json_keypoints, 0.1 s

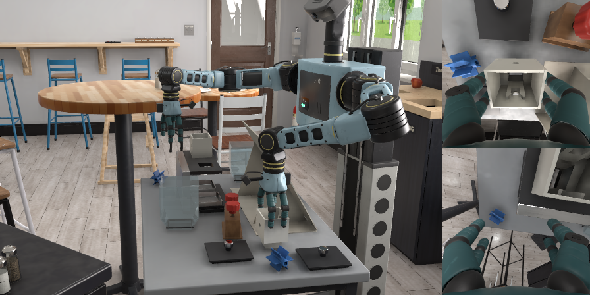R 519 -316 208, 0 0 -100, 0 100 0, 99, tips 19 -58 131, 19 58 131, -19 57 131, -19 -57 131. L 366 239 94, 0 0 -100, -13 -99 0, 77, tips 19 45 131, 19 -48 132, -19 -48 131, -19 46 131. Base. Camera 925 1404 633, -32 -91 -26, -94 33 1
{"right": {"points": [518.3, -315.2, 328.3, 518.6, -375.0, 208.5, 518.5, -256.0, 208.2], "thumb": [18.6, -57.6, 130.9], "index": [18.6, 57.6, 131.3], "middle": [-18.6, 56.9, 131.5], "ring": [-18.6, -57.1, 131.4]}, "left": {"points": [366.2, 239.1, 213.6, 359.6, 191.1, 93.5, 372.3, 287.3, 93.6], "thumb": [18.5, 45.4, 131.0], "index": [18.6, -47.7, 131.5], "middle": [-18.6, -47.5, 131.3], "ring": [-18.6, 45.7, 131.4]}, "base": [0.0, 0.0, 0.000]}

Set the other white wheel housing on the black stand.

{"right": {"points": [518.1, -315.4, 328.4, 518.4, -375.4, 208.6, 518.2, -256.1, 208.3], "thumb": [18.6, -58.3, 130.9], "index": [18.6, 58.1, 131.2], "middle": [-18.6, 57.3, 131.4], "ring": [-18.6, -58.1, 131.3]}, "left": {"points": [375.4, 233.0, 260.1, 369.7, 192.4, 140.0, 380.5, 274.0, 140.1], "thumb": [18.5, 20.4, 128.0], "index": [18.6, -7.7, 124.5], "middle": [-18.6, -6.6, 124.3], "ring": [-18.6, 6.7, 124.4]}}
